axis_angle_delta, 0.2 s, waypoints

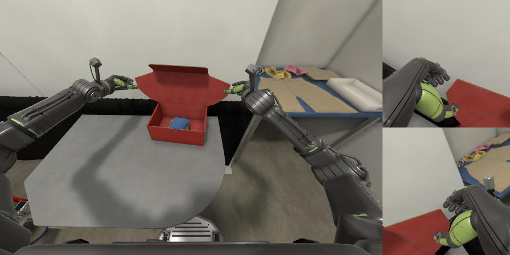R 636 -184 1038, 69 55 -47, 64 -76 4, 52, tips 15 13 124, 21 80 126, 4 80 126, -13 81 122, -28 83 109. L 700 297 1026, 52 -71 -48, -80 -60 0, 49, tips 14 -15 124, 21 -79 125, 4 -79 125, -12 -80 121, -27 -82 109. Base. Head 0 48. Camera 102 0 1360, 67 0 -74, 0 -100 0

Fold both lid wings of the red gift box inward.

right position: 0.8 0.1 -0.6; rotation: 0.56 -0.15 -0.81 7.3; gripper: 5.1; thumb: 0.0 0.0 0.0; index: 0.0 -0.1 0.0; middle: 0.0 0.0 0.0; ring: 0.0 -0.1 0.0; little: 0.0 -0.1 0.0
left position: 1.0 -0.9 0.0; rotation: -0.60 -0.36 0.71 4.3; gripper: 5.2; thumb: 0.0 0.2 0.0; index: 0.0 0.0 0.0; middle: 0.0 -0.1 0.0; ring: 0.0 0.0 0.0; little: 0.0 0.0 0.0
base: 0.0 0.0 0.0
